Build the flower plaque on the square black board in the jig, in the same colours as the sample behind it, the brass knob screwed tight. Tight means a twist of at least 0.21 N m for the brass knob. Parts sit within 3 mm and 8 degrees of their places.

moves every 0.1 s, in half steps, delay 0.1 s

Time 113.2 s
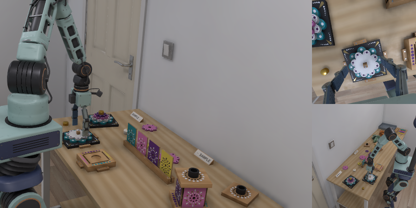C519 R435663625501600501554500416104e404517592

R581470577501496498500
R588488582502494497500
R594496583503494495500
R597500583503494495500e540552542
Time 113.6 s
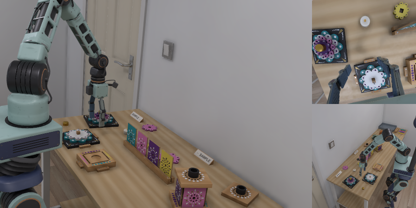C519 R453658643503600502557500418095e410524598

R599500575503494495500e545554538
R604500568505494496500e552554533
R610500562505494496500
R611500556505494496500
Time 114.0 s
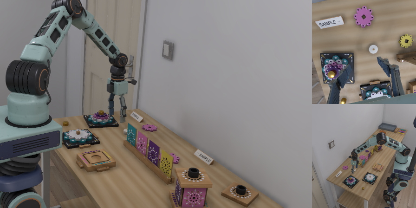C519 R476658658506600503561499421095e422536606

R616502552505494496500
R614506544505496496500
R609516541505496496500
R600526537505496496500
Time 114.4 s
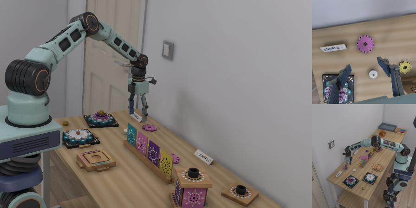C519 R501660668508600505564499423095e439553609

R568536527
R534538514
R512524507
hold
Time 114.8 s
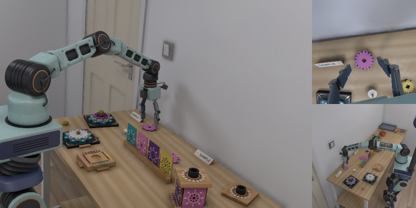C519 R511667672508599506565499424095e447566609

hold
hold
hold
hold
R502514501
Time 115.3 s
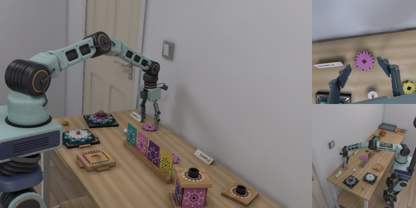C519 R511667672509599507565500424095e447566609

R503530502
R503534499
R500526500
R500512500
